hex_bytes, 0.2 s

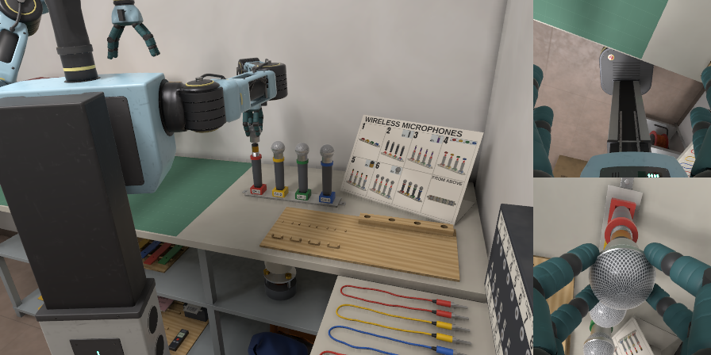R -71 407 1350, 0 100 0, 17 0 99, 31, tips 18 -24 130, 19 24 130, -19 25 131, -19 -24 130. L -413 103 1234, 0 100 0, 100 0 -2, 112, tips 19 66 131, 19 -66 131, -19 -66 131, -19 66 131. Base. Camera 1441, -3 40 91, 100 6 0

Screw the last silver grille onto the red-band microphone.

8067F98207EC8037FED99800800800800800800800800800800800800800800800800800800000800800800800800800800800800800800800800800800
